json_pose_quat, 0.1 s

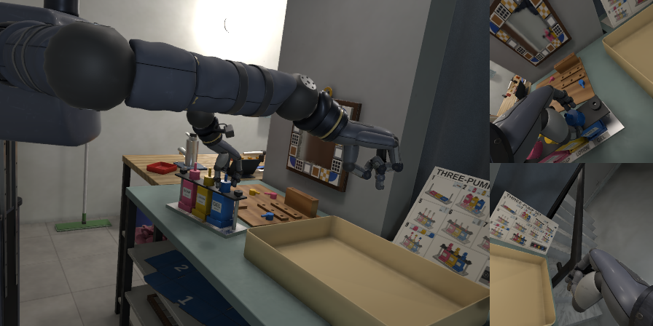R 689 -331 297, 43 1 -90, 90 -1 43, 0, tips 21 44 80, 18 47 124, 6 44 75, -10 40 66, -22 39 60. L 469 143 138, 0 -1 -100, -81 -59 0, 38, tips 15 -20 125, 23 -73 125, 6 -74 125, -10 -41 63, -22 -39 58. Base. Camera 357 -963 456, 14 97 -22, 99 -11 12
{"right": {"position": [0.689, -0.331, 0.297], "rotation": [0.153, 0.691, 0.688, 0.159], "gripper": 0.000, "thumb": [0.021, 0.044, 0.080], "index": [0.018, 0.047, 0.124], "middle": [0.006, 0.044, 0.075], "ring": [-0.010, 0.040, 0.066], "little": [-0.022, 0.039, 0.060]}, "left": {"position": [0.469, 0.143, 0.138], "rotation": [0.003, 0.891, -0.454, 0.003], "gripper": 0.038, "thumb": [0.015, -0.020, 0.125], "index": [0.023, -0.073, 0.125], "middle": [0.006, -0.074, 0.125], "ring": [-0.010, -0.041, 0.063], "little": [-0.022, -0.039, 0.058]}, "base": [0.000, 0.000, 0.000]}

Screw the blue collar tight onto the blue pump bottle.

{"right": {"position": [0.688, -0.332, 0.297], "rotation": [0.152, 0.691, 0.689, 0.159], "index": [0.018, 0.048, 0.125], "little": [-0.023, 0.038, 0.060]}, "left": {"rotation": [0.002, 0.969, -0.246, -0.001], "ring": [-0.010, -0.041, 0.065], "little": [-0.021, -0.039, 0.059]}}
